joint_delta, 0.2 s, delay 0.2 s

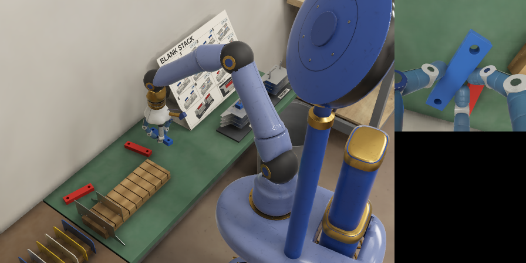R joints 28 32 26 100 -17 52 -71, 528 -68 69, 0 1 -100, 25 97 1, 21, tips 0 -25 147, 11 10 144, -12 10 144. Torso joints 516. Base. Camera -226 1026 1379, 34 -63 -70, -88 -47 -1

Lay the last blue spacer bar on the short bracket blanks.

R545431484480550578529485t500512496i494493496m506493496 B500500500
